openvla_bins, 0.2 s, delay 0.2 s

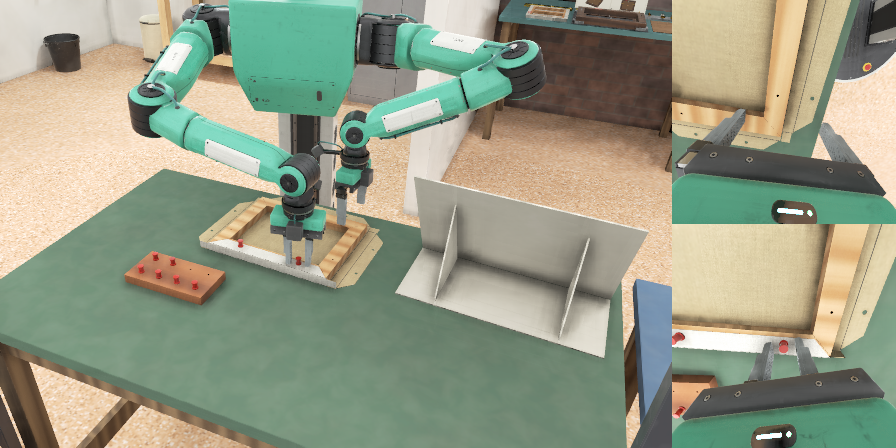R -82 76 1266, -4 84 54, 98 12 -12, 32. L 39 -37 1421, -4 86 51, 42 -45 79, 110. Base. Camera 784, 3 -84 -54

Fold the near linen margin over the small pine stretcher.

115 106 128 128 136 134 185 128 128 128 128 128 128 255 128 128 128
